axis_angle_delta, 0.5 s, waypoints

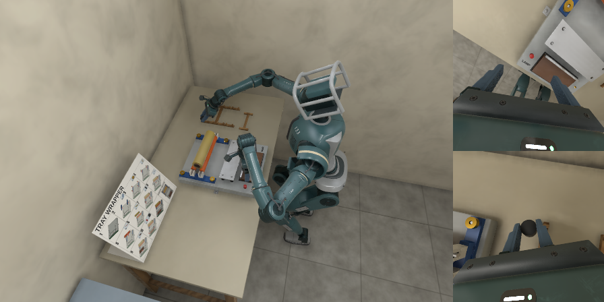R 697 -131 79, 56 18 -81, 41 -91 8, 31. L 326 290 226, 1 0 -100, 39 -92 0, 98. Base. Camera 155 1038 1334, 20 -59 -78, -96 -27 -5

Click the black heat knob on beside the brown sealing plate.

right position: -8.5 3.0 1.7; rotation: -0.08 0.32 0.95 22.2; gripper: 2.2
left position: 0.0 0.0 -0.1; rotation: -0.22 0.97 -0.03 0.2; gripper: 10.0
base: 0.0 0.0 0.0
